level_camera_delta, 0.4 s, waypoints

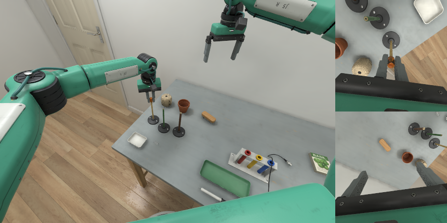R 215 257 548, 0 100 0, -99 0 -17, 110. L -89 494 552, 0 100 0, -99 0 -16, 15. Camera 1468, 0 73 69, 100 0 0

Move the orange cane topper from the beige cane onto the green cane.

R500500500500500500500 L516471486500500500485
